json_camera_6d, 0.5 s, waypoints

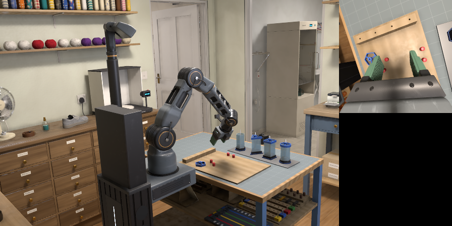R 274 156 1825, -27 69 67, 84 -17 51, 64. Base. Camera 695, -6 -97 -22
{"arm": {"position": [0.274, 0.156, 1.825], "rotation": [-0.467, -0.703, 0.537, 0.842, -0.167, 0.513], "gripper": 0.064}, "base": [0.000, 0.000, 0.000]}

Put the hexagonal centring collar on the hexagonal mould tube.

{"arm": {"position": [0.171, 0.223, 1.794], "rotation": [-0.741, -0.608, 0.286, 0.500, -0.214, 0.839], "gripper": 0.064}, "base": [0.000, 0.000, 0.000]}
